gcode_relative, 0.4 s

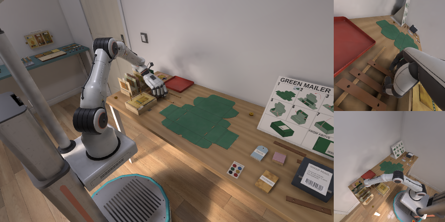R 639 173 6, 1 -3 -100, 5 -100 3, 15, tips 24 41 154, 25 92 157, 9 62 105, -14 57 94, -30 55 85. Base. Camera -144 -701 749, 55 58 -60, 66 -74 -10

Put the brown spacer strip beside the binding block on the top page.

G91 G1 X0.5 Y-0.1 Z-2.1 A0.0 B0.0 C0.0 S11.0
M100 (thumb) 0.2 3.9 0.0
M100 (index) 0.0 -3.7 0.0
